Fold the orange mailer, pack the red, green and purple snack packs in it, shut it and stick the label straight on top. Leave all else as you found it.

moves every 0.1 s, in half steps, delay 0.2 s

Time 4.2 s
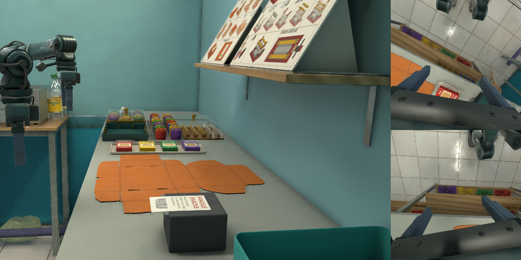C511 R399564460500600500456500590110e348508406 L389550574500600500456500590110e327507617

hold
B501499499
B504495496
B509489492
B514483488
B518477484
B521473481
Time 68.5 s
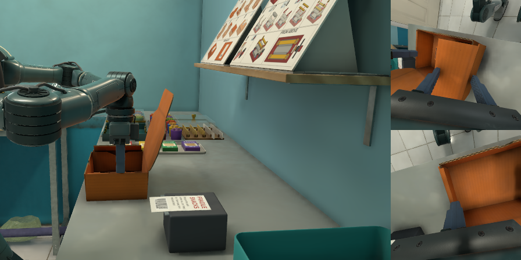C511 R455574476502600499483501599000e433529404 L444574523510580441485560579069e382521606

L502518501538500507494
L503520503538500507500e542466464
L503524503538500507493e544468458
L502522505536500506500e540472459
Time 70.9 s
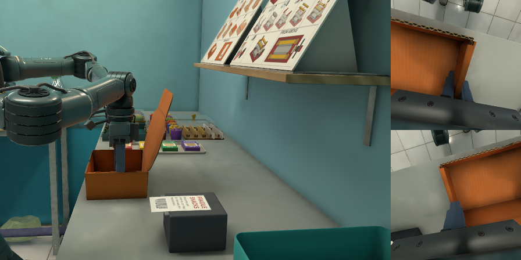C511 R455574477501600500483500598000e433529404 L443590529500600500481500598009e401512587

L501524498
L501538498
L501542498
L501542498
hold
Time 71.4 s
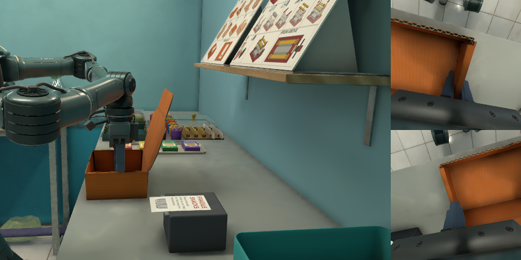C511 R455574477502600501483500598000e433529404 L443590529501600501481499598010e401513587

hold
hold
hold
L499520497
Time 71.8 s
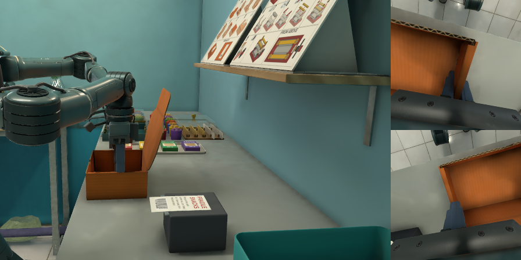C511 R455574477502600501483500598000e433529404 L443591529501600501481499598009e401513587

L499506497497502503514
L499502497
hold
L503498499499500502500
L503494499
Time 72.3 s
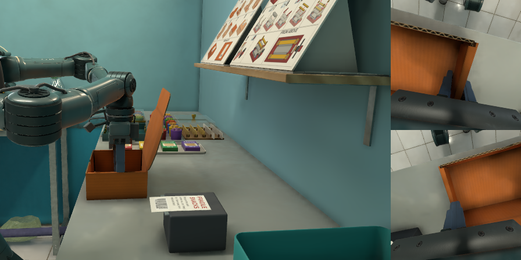C511 R455574477501600501483500598000e433529404 L443591529501600500482500598023e401513588

L503462499e498476499
L503426499e493456502
L502408501
L502414501
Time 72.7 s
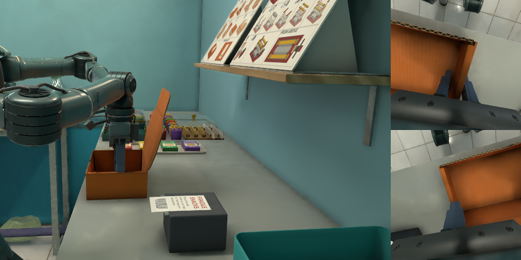C511 R455574477501600500483500598000e433529404 L443586529500600500482500598023e400509588

L503446499
L503480497
hold
hold
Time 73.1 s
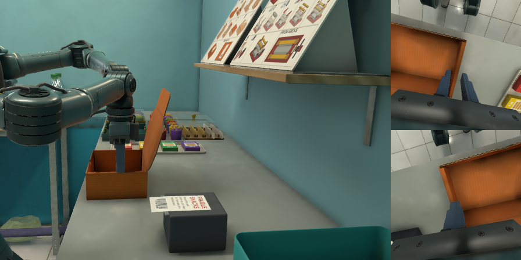C511 R455574477501600501483500598000e433529404 L443571528500600500482500598023e399503588

L502502501500500500477
hold
hold
hold
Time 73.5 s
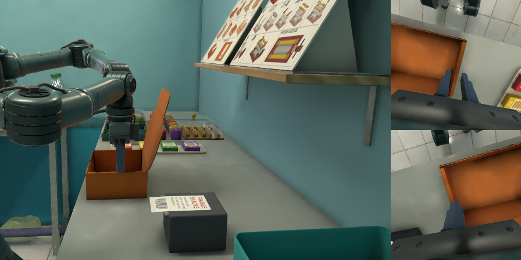C511 R455574477501600501483500598000e433529404 L443571528500600500482500598014e399503588

hold
hold
L503504499
L501514498
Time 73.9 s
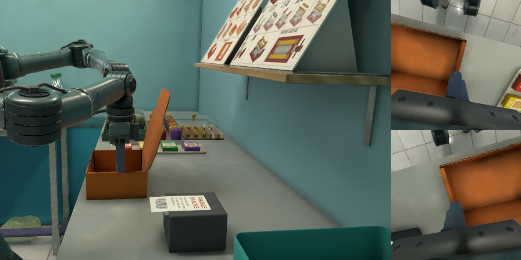C511 R455574477501600501483500598000e433529404 L443571528500600500482500598000e399503588

L501526498
L500536500
L502538501
L501534503
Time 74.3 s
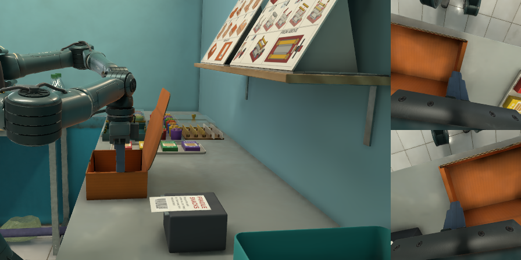C511 R455574477501600501483500598000e433529404 L443574528500600499482501598000e399505588

hold
L501528503
L501524503
hold
hold
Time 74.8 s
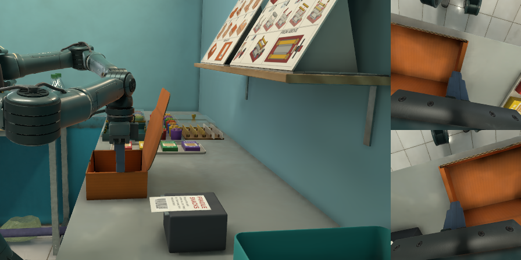C511 R455574477502600501483500598000e433529404 L443574528501600499482501598000e399505588

R496482488499504504500 L501482509
R494446479499512504540 L499446516501498503540
R499432478501522503540 L487444532500486500540e470468526
R498448482501532503540e497468484 L470474545500472500540e462480538
R501470485502538505540e496468482 L466500556500462500540e455494546
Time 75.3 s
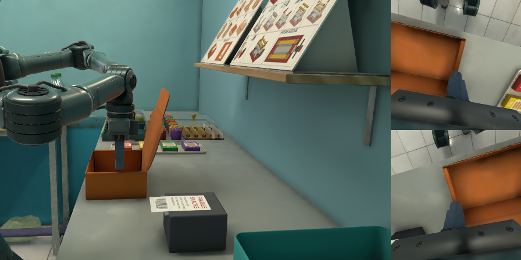C511 R455570475500600500486500599000e433527403 L443570530499600500481500598000e398503589

R503478486503538503533e493474483 L468504557500460500540e453500545
R503480484501538503500 L466504556500462500540e452502543
R503480484501538503500 L466502556500462500538
R501482484503538503500 L466504556500462500500
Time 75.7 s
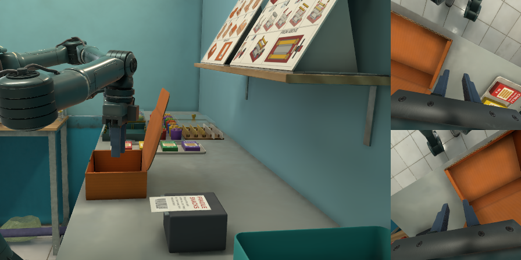C511 R455561471498600502515498599040e432521399 L436567542500600500455500589039e386501600

R501482485503536503500 L466504556500462500500
R503480484501536503500 L469502555500462500500
R503480486501538504500 L468502557501462503500
R503480484501538504500 L466502556501462503500
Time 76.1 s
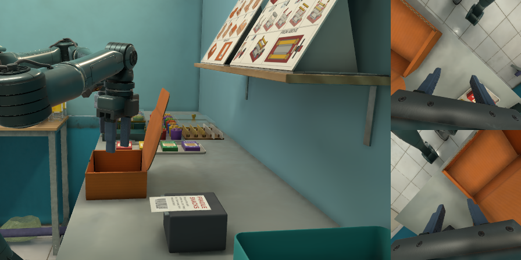C511 R455557468497600505538497592050e431520396 L430567552500600499435501576070e378502607

R503482484501538503500 L466504556500462500500
R503482486501538503500 L466504556500460500500
R503482486503536503500 L466502556500460500500e440510520
R503480484503536503500 L469502555500462500500
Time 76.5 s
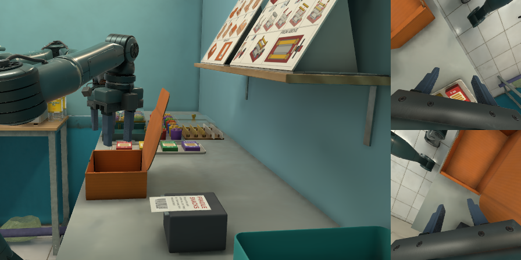C511 R456552464496600507565497576050e429518393 L422568565500600499415500552072e362506614

R503480484501538503500 L467502554500462500500
R503482486501538503500 L466504556501462503500
R503482484501538503500 L466504556501462503500
R503480484503536503500 L468502557500462500500
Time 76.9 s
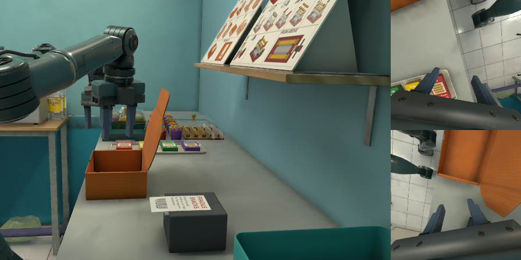C511 R456548461496599510583498556050e428516390 L415568577500600499403500526072e349509618

R503480486503536503500 L468502557500462500500
R503480486501538503500 L468502557502462501500
R503482486501536503500 L467502554502462501500
R501488490501522503500 L466502556500462500500
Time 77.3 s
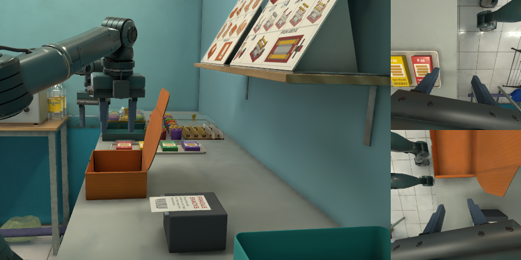C511 R457544458497599513595499531050e426515387 L408568589500600499400500498072e337514619

L468502557500462500500
L468504557500462500500
L470504551502464501500
L478502533502476501500
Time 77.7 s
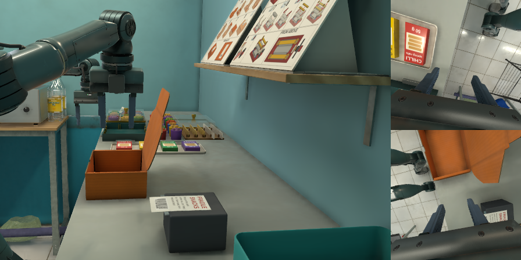C511 R457542456498599514598500518050e425514386 L401569601500600499404500471072e326519618

hold
L499500502
hold
hold
